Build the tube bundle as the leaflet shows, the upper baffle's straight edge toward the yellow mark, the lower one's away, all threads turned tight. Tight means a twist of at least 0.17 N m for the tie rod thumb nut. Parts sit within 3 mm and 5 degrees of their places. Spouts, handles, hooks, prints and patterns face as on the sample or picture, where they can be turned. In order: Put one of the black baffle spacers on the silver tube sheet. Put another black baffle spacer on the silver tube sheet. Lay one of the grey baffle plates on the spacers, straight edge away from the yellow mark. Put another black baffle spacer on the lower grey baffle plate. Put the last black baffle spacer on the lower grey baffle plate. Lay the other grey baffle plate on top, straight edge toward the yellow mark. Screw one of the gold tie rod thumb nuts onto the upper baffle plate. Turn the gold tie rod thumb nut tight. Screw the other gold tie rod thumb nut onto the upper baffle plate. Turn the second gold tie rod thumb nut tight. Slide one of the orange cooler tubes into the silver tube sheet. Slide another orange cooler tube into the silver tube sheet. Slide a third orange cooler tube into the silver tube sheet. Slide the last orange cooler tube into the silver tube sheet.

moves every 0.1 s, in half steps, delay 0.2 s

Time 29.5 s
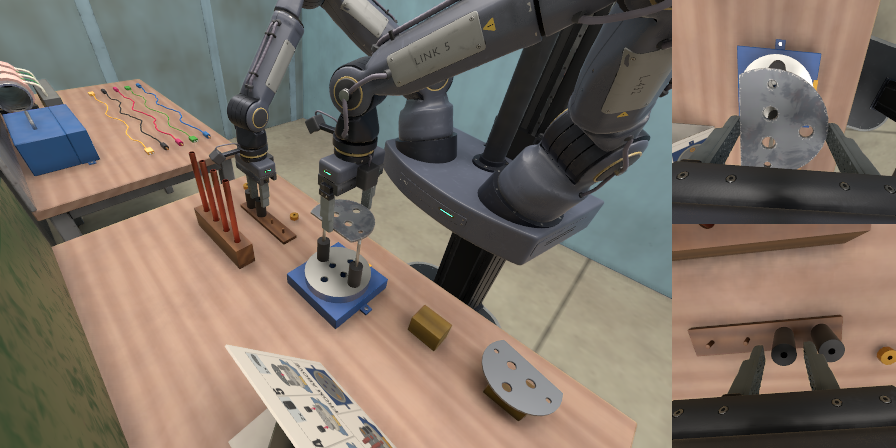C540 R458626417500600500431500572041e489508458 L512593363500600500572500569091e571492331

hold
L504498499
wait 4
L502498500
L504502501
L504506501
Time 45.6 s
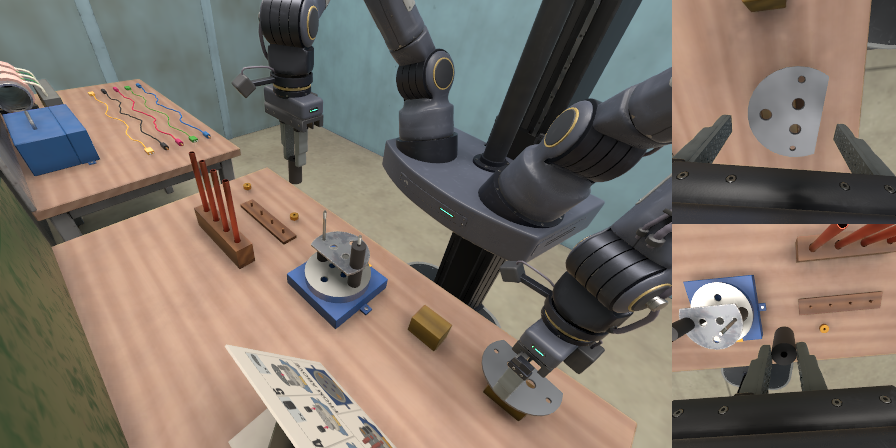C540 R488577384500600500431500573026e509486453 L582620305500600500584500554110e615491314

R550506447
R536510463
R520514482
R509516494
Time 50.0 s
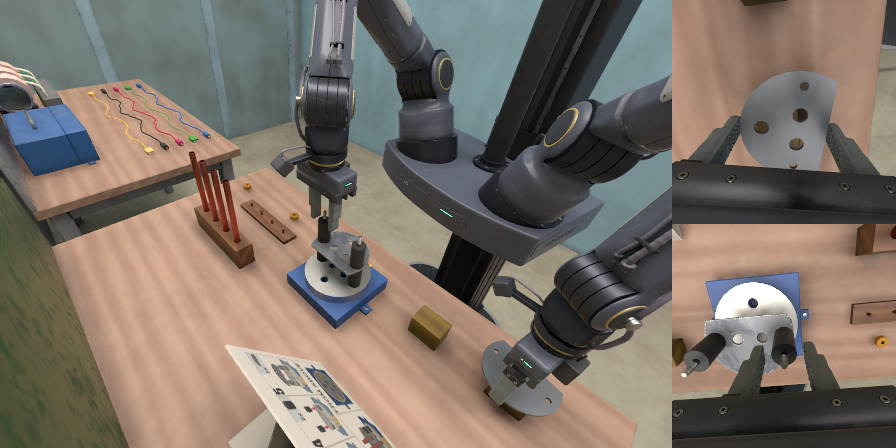C540 R502601368500600500431500573041e505496431 L582628305500600500584500554091e610496309

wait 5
R501470504 L500470502498498500500
R498444512500498500500 L497438504498496500500
R486438540498492500500 L492414511500496500500
R471452570500486500500 L482402517500496500500
R461474588500482500500 L466400526500496500500
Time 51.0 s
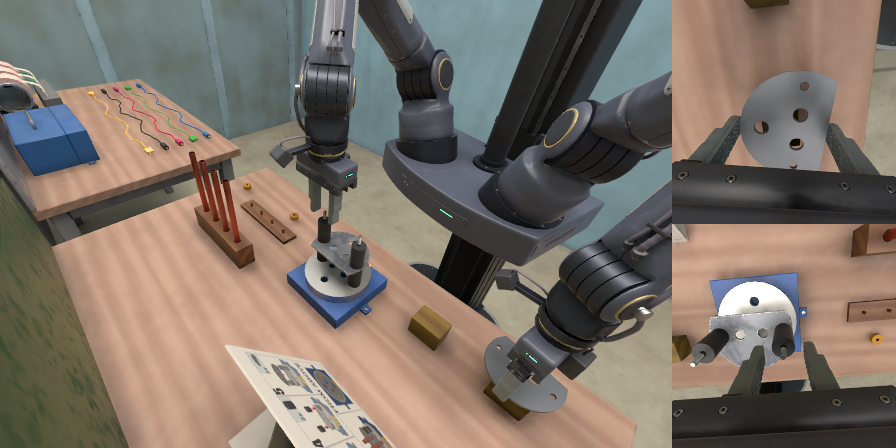C540 R501595369500600500431500572041e506493435 L582622305500600499583500555091e613492314

R460496592500482500500 L454410535500496500500
R460510594500482500500 L440424543500496500500
R460520592500482500500e497500563 L432438549500496500500
R461536590500482500500e490506555 L425452556502496500500
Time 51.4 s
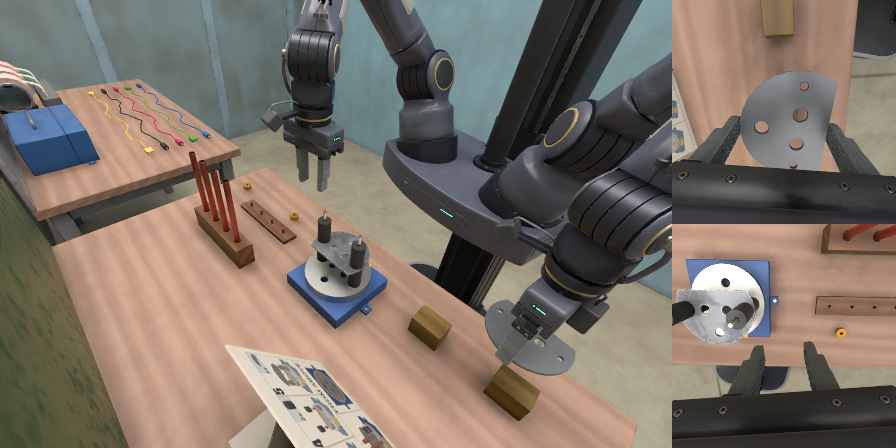C540 R494589386500600500423500563041e508488451 L575602310500600499582500558091e620481328

R464548582500482500500e487512542 L421462557502496502500
R471562572500482500500 L418472558500496502500
R477576561500482500500 L416480560500496500500
R480586547500482502500 L414486560500496500500
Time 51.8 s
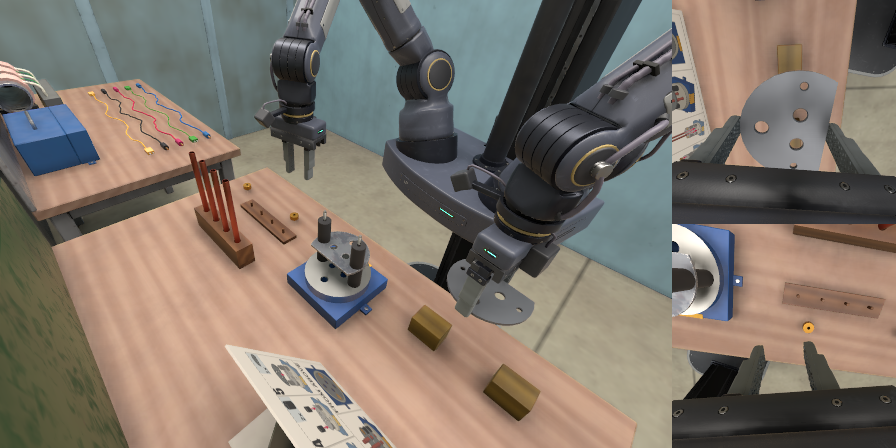C540 R485596405500600500415501552041e506489462 L559592321500600500580500560091e616480330

R487592534502480502500 L414490562500496500500
R493590523500480500500 L415494562500496502500
R495580513500484500500 L415496562502496502500
R499562506500490502500 L416496560502496500500
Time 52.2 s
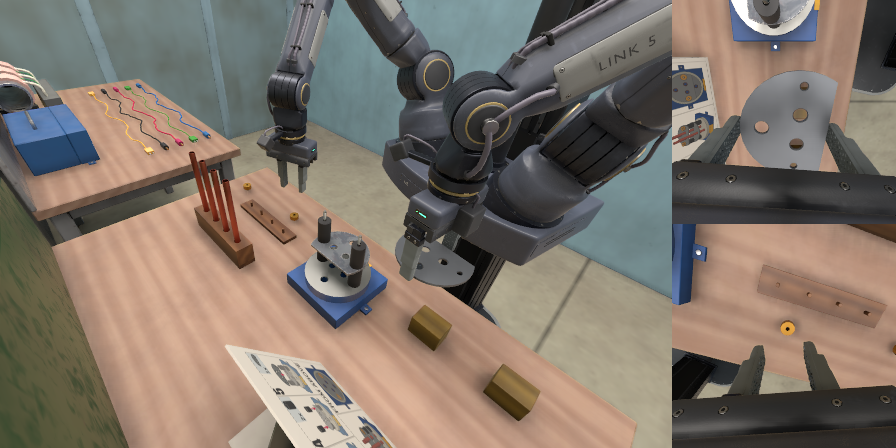C540 R481615415500600500408500539041e499496463 L540589334500600500578500563091e603483326

R502544502 L416496560500496500500
R502524500 L418498558500496502500
L430500553500496502500e428528511
L444504541500496500500
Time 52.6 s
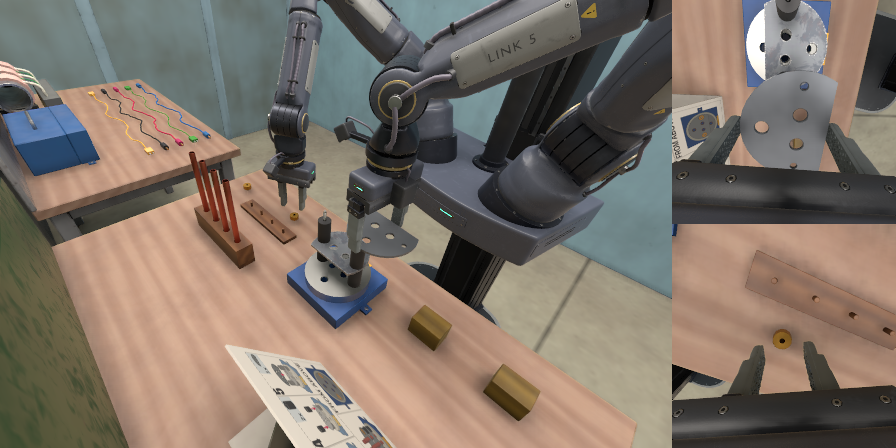C540 R480630417500600500405500532041e491505458 L519589349500600500576500565091e580489327

L461508529502496500500
L478512516502496502500
L492514507500496502500
L500508502
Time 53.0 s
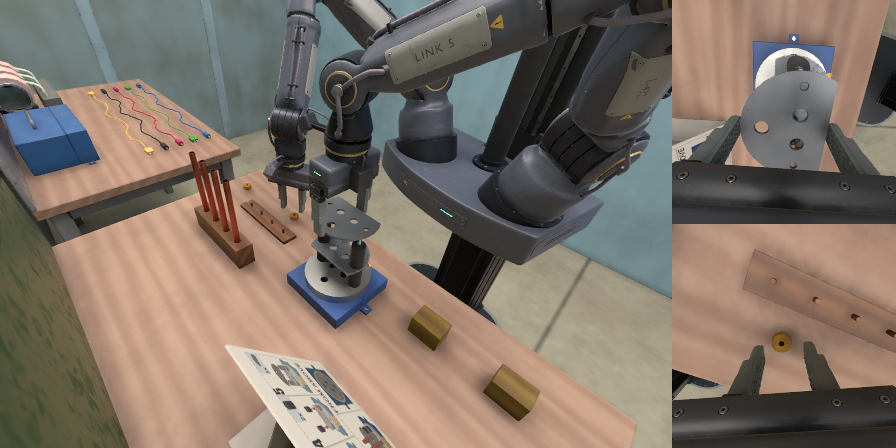C540 R480630417500600500405500532041e491505458 L508590357500600500574500568091e571493329

hold
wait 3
L504496499
R502498498
hold
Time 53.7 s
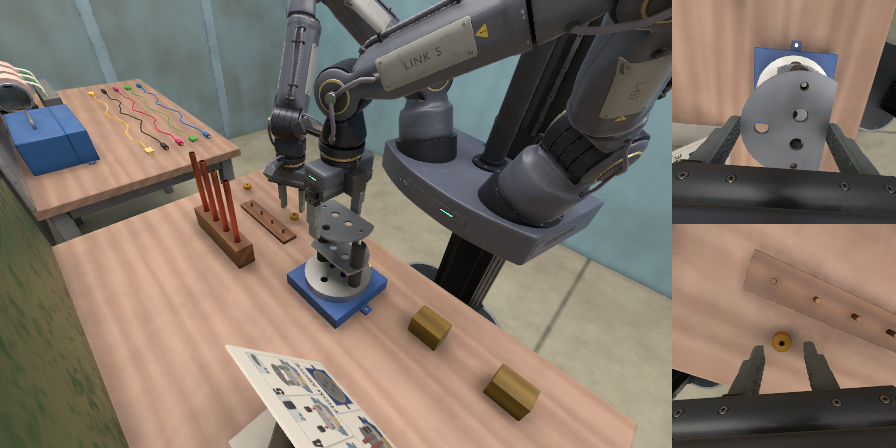C540 R480630417500600500405500532041e491505458 L507593357499600500573501569091e569494329

hold
L502498500
hold
L502498500
L504500501
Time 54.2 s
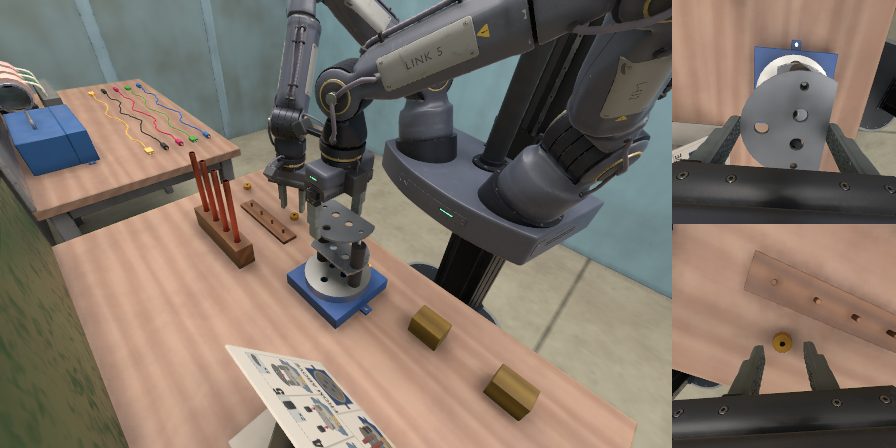C540 R480630416500600500405500532041e491505457 L507593357499600500573501569091e569494329

L504504501
L504506501
L502508500
L502508500
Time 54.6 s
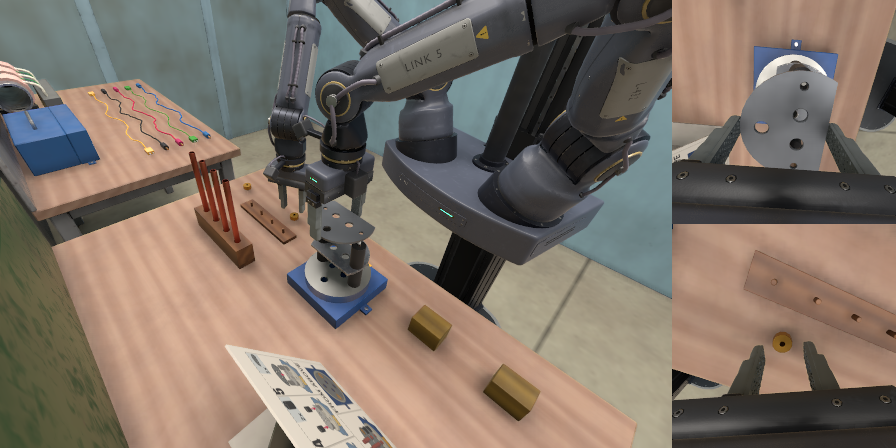C540 R480630416500600500405500532041e491505457 L507594357499600500572501569091e569495329

L502506500
hold
hold
hold
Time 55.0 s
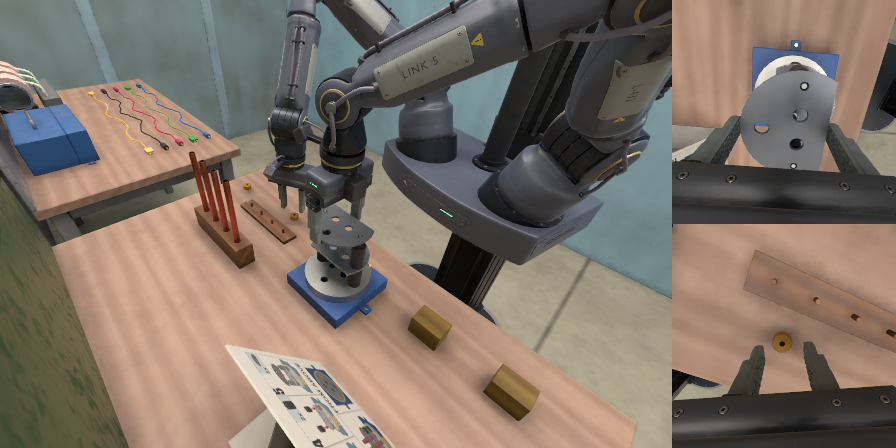C540 R480630416500600500405500532041e491505457 L507596358499600500572500569091e568495329

R502520498e487520495 L502506498
R505538497 L502516500
R504538499 L502518500
R502526498 L502512500
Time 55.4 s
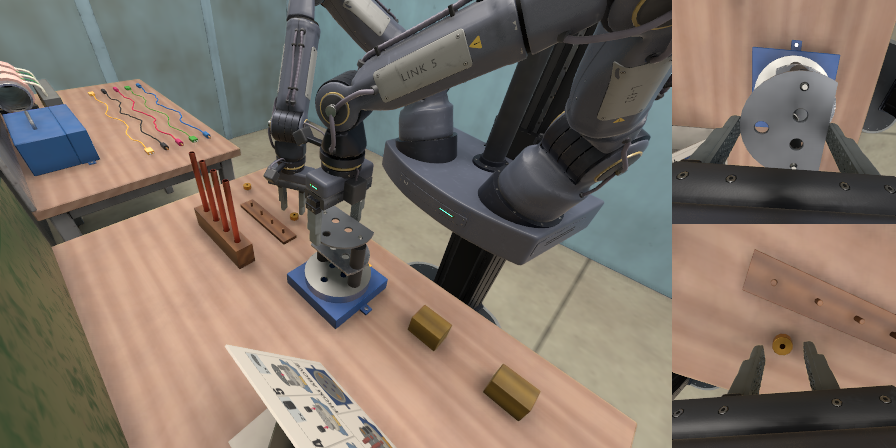C540 R480633416500600500405500532041e490506457 L507597357499600500573501569091e568496329

R502514500
hold
hold
hold
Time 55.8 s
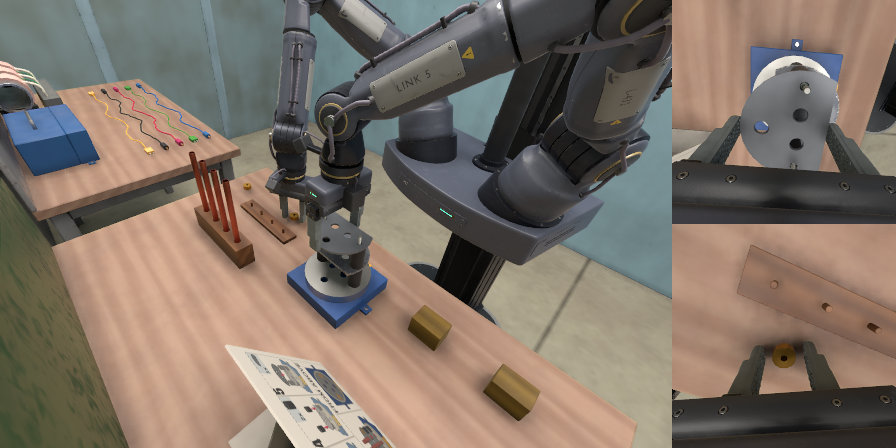C540 R480638416500600500405500532041e488511454 L507600357499600500572501569091e566497329

R502498500500500500460 L502498500500500500519
hold
hold
hold
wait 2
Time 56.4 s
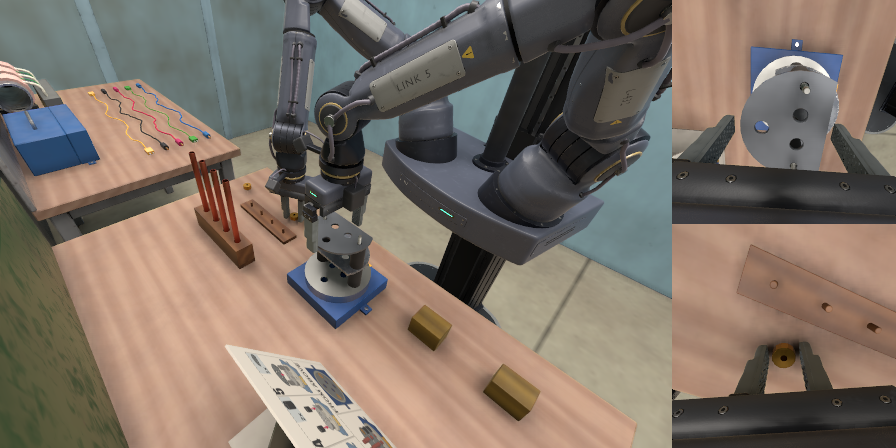C540 R480638416500600500405500532025e488511454 L507600358499600500573501569110e566497329

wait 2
R502470500500486500500 L505472497
R502440498500470500500 L510442492500496500500
R504422499500462500500 L527428479500484500500
R505418495500460500500 L545430460500474500500
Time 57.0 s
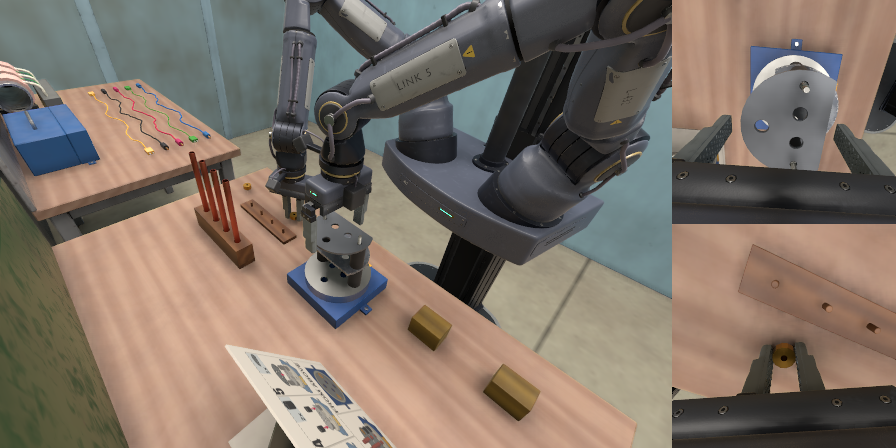C540 R480636416500600500404500528023e488510455 L507598357500600500573500569110e567496329

R508420491500462500500 L560446447500468500500
R509420488500462500500 L568462439500466500500
R512422482500462500500 L573474434500466500500
R516424475500462500500 L576480432500468498500
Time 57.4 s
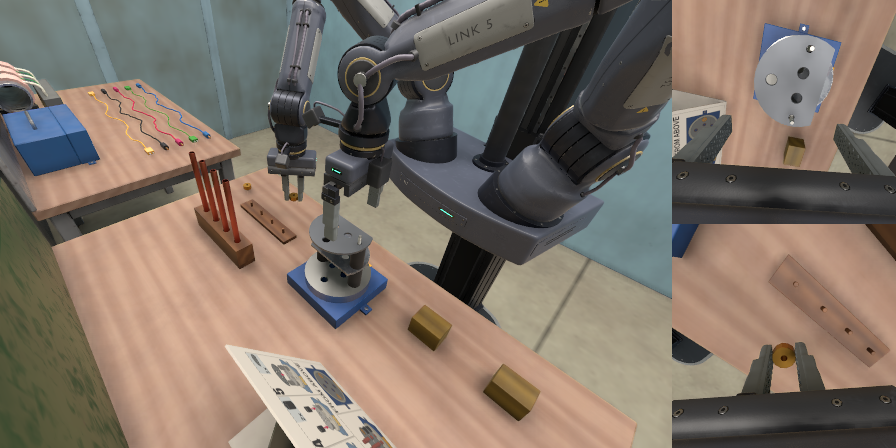C540 R481617415500600499400500496023e497498465 L518583348499600500557501582110e587486328

R521428468500462500500 L576484432500468498500
R524432462500462500500 L573482434500466500500
R528440455500462500500 L573482434500466500500
R529448449500464500500e501498486 L573482436500468500500
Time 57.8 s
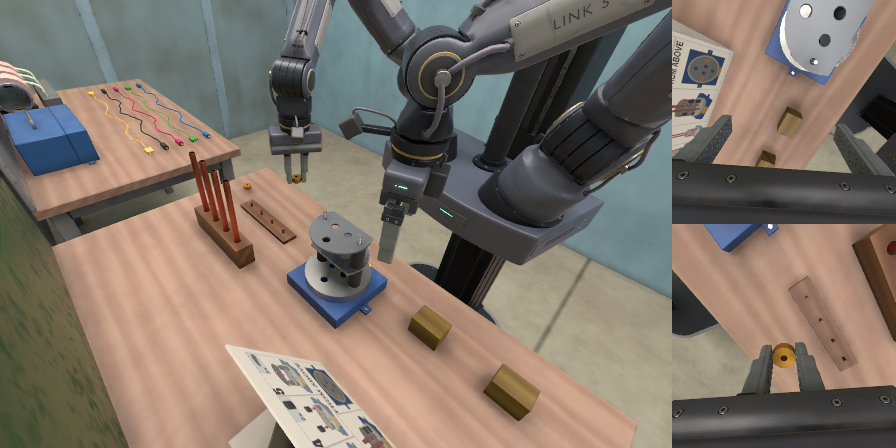C540 R484603410500600500404500471023e502493467 L532579335500600500538500592110e600481329

R535456440500462500500 L576482432500468500500
R537466438500462500500 L575482434500468498500
R540476435500462500500 L570484437500466498500
R541484433500464500500 L566484440498466500500
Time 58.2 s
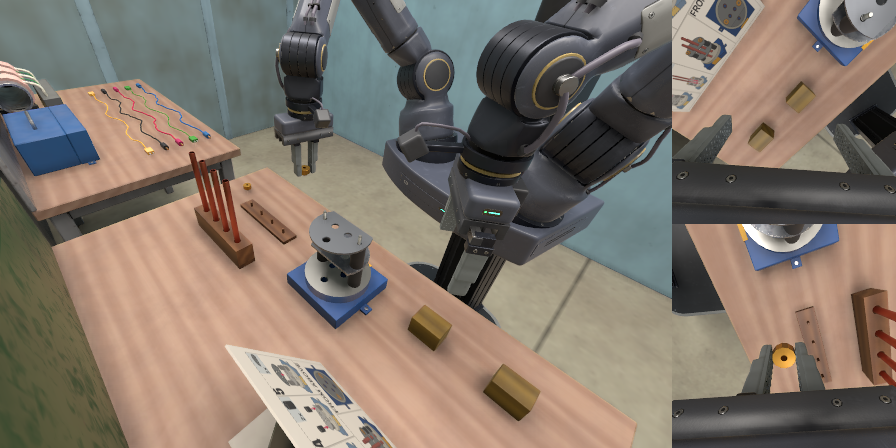C540 R491591399500600500416500445023e503492465 L547575321499600500514500599110e614477335

R541490431500462500500 L555486450498466500500
R541494431498462500500 L540490467500470500500
R541498433498464500500 L520494484500482500500
R541500433500462500500
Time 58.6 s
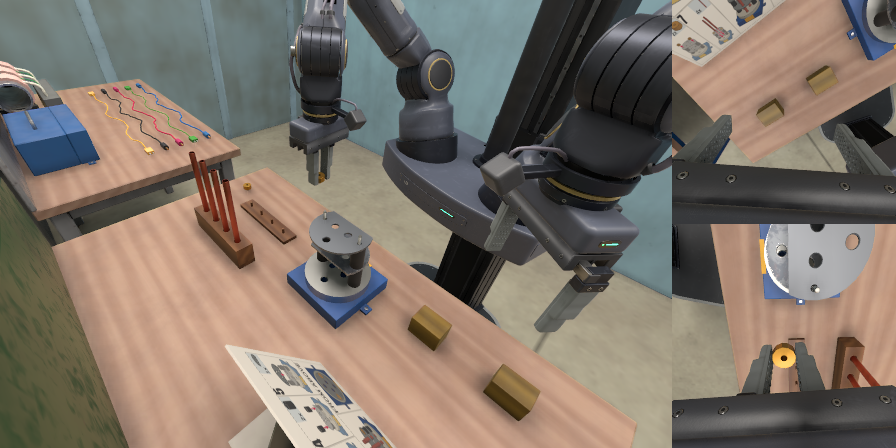C540 R499587384500600500435500424023e500494454 L561572308499600500488500599110e622476340

R541500431500462500500e487530434
R541500431500462500500
R543500431498462500500
R540500435498464500500
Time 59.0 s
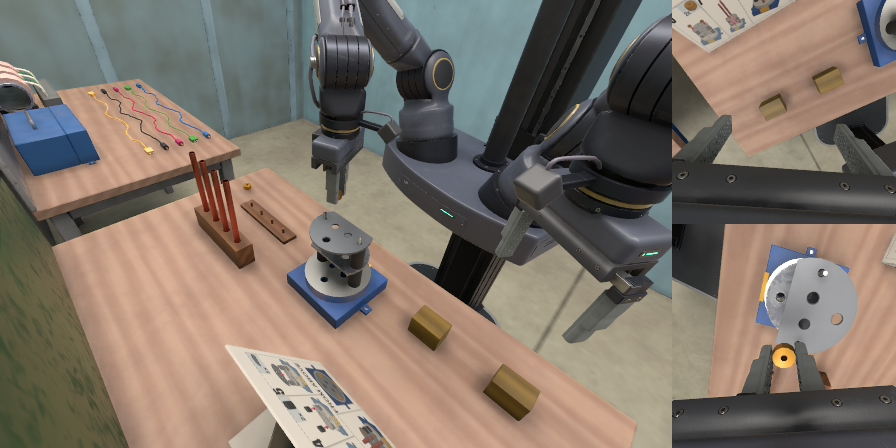C540 R508588369500600500459500409023e498499441 L564572306499600500480500598110e623475341

R534504446498462500500
R525510460500462500500
R515516479500462500500
R508516489498464500500
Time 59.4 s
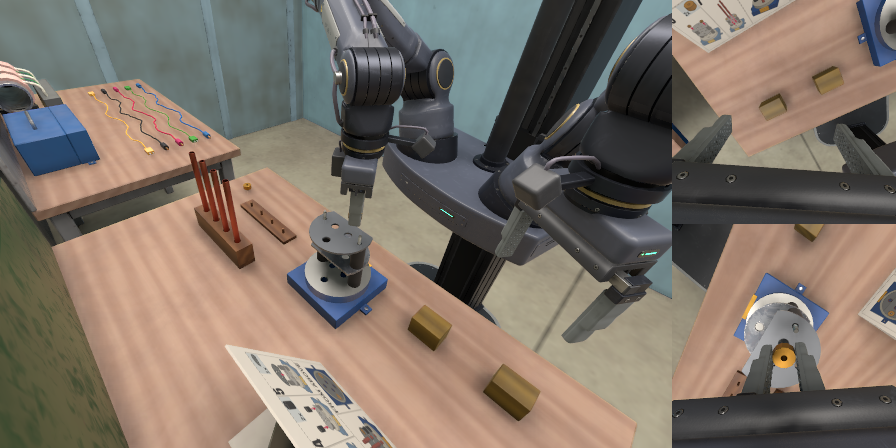C540 R516588355501600500486500401023e498505427 L564572306499600500481500598110e623475341

R502510498498478500500
hold
hold
hold
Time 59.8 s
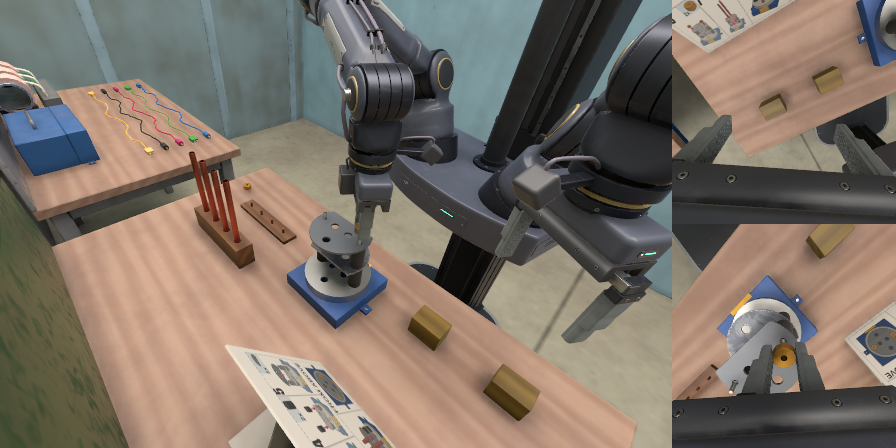C540 R518591351501600500510500401023e498508423 L564572306499600500481500598110e623475341

hold
hold
R501498504 L499498504
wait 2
R500498502
hold
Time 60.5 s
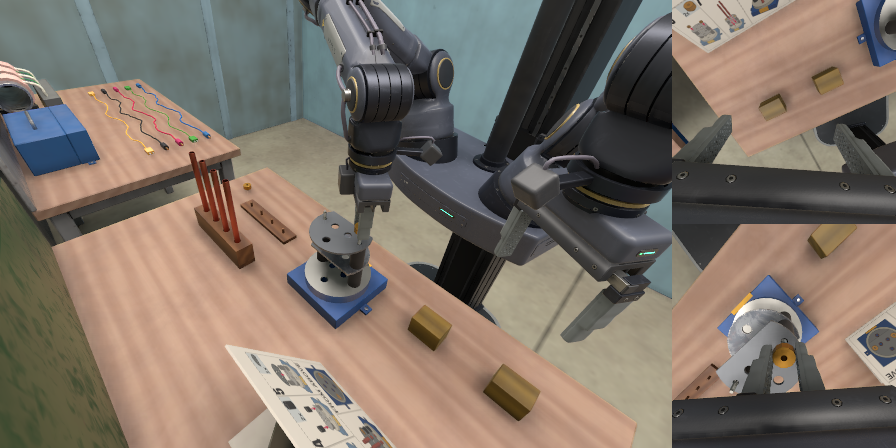C540 R518592352501600500510500401023e498508423 L563572306499600500481500598110e623475341

hold
R500502502
R500504502
R500506502
R502508502
R502508502
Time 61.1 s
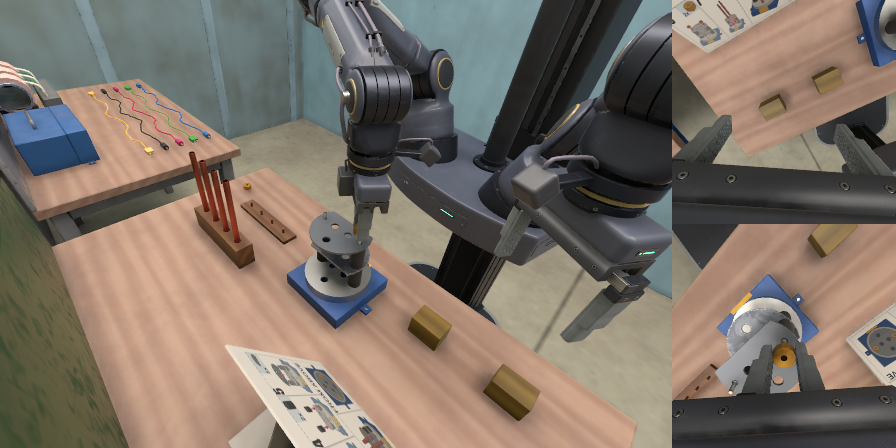C540 R518593352501600500510500401023e498509423 L563572306499600500481500598110e623475341

R502498502
hold
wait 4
R502494502
R502492502
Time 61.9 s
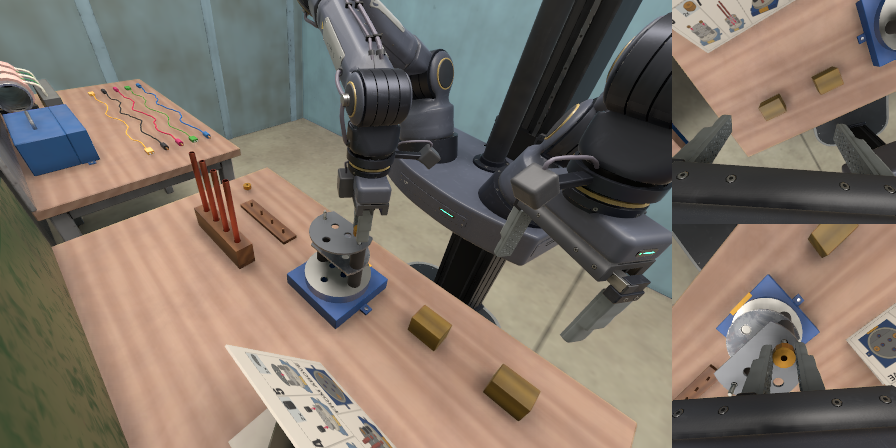C540 R518593352501600500510500401023e498509423 L563572306499600500481500598110e623475341

hold
R500496502
hold
hold
